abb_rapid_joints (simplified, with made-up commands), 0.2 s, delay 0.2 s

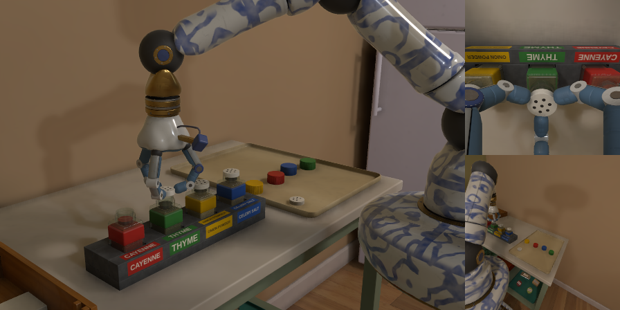R joints -33 41 19 77 -15 63 -7, 453 388 112, 2 0 -100, 48 88 1, 30, tips 0 -24 132, 20 11 131, -21 10 133. Torso joints 522. Base. Camera -204 930 444, 64 -71 -29, -74 -67 0
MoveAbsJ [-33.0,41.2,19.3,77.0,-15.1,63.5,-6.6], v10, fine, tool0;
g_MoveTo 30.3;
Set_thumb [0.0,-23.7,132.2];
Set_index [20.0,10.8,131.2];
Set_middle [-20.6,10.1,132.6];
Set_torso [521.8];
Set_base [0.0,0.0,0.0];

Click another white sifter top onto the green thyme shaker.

MoveAbsJ [-33.0,42.0,19.1,77.3,-15.4,62.3,-6.5], v30, fine, tool0;
g_MoveTo 29.3;
Set_thumb [0.0,-24.7,132.2];
Set_index [19.9,10.9,132.1];
Set_middle [-19.6,10.1,132.6];
Set_base [0.0,-0.1,0.0];
